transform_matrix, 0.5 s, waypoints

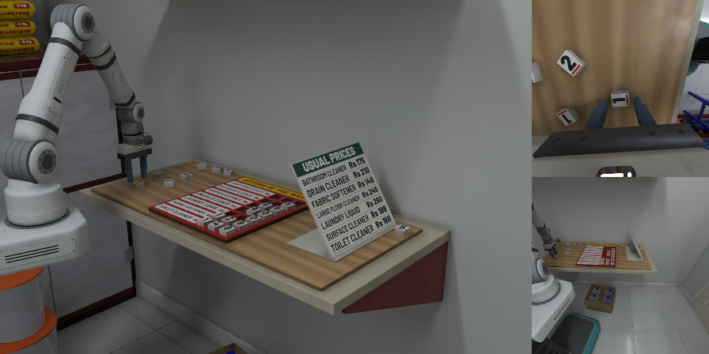R 419 278 909, 0 1 -100, -94 -34 -1, 47. Base. Camera -110 -1522 1501, 47 82 -31, 86 -50 -1
matrix: 0.343 -0.939 0.004 0.419 -0.939 -0.343 0.005 0.278 -0.003 -0.006 -1.000 0.909; gripper: 0.047
base: 0.000 0.000 0.000

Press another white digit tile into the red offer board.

matrix: 0.340 -0.941 0.003 0.419 -0.941 -0.340 0.000 0.278 0.001 -0.003 -1.000 0.891; gripper: 0.024
